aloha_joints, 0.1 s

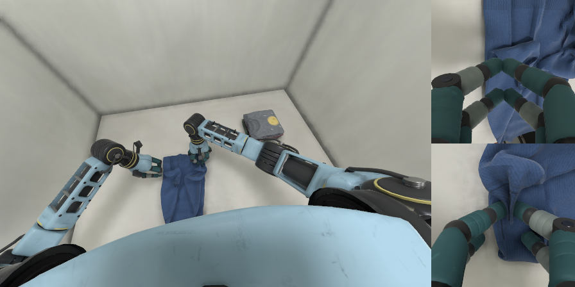R joints 39 2 -59 65 44 -95 -40, 412 3 824, -23 1 -97, 0 100 1, 0, tips 18 -2 131, 19 15 131, -19 28 131, -19 -28 131. L joints 2 44 -22 118 -124 87 -54, 365 191 890, 0 -31 -95, 1 -95 31, 0, tips 19 5 130, 19 -8 131, -19 -6 130, -19 8 130. Torso joints 796. Base. Camera 119 -11 1479, 49 -10 -87, -19 -98 0
[0.034, 0.766, -0.393, 2.066, -2.172, 1.522, -0.935, 0.00, 0.019, 0.005, 0.130, 0.019, -0.008, 0.131, -0.019, -0.006, 0.130, -0.019, 0.008, 0.130, 0.680, 0.034, -1.029, 1.133, 0.773, -1.655, -0.702, 0.00, 0.018, -0.002, 0.131, 0.019, 0.015, 0.131, -0.019, 0.028, 0.131, -0.019, -0.028, 0.131, 0.796, 0.000, 0.000, 0.000]

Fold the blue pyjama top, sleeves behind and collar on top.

[0.034, 0.766, -0.393, 2.066, -2.172, 1.522, -0.936, 0.00, 0.019, 0.004, 0.130, 0.019, -0.004, 0.129, -0.019, -0.002, 0.129, -0.019, 0.004, 0.129, 0.686, 0.017, -1.035, 1.092, 0.774, -1.645, -0.721, 0.00, 0.018, 0.028, 0.109, 0.019, -0.031, 0.095, -0.019, 0.029, 0.131, -0.019, -0.029, 0.131, 0.796, 0.000, 0.000, 0.000]
